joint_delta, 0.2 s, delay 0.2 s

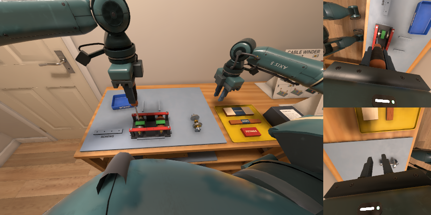R joints 78 80 -74 109 -90 95 -57, 393 -408 156, 0 0 -100, -100 9 0, 26. L joints 112 13 -92 96 112 -91 157, 390 -18 265, 0 0 -100, 96 -28 0, 29. Torso joints 391. Base. Head -18 47. Camera 105 -25 498, 65 -21 -73, -31 -95 0

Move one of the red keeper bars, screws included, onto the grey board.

R521377462541484495690499 L507646480535494471424471 B500500500 E501500
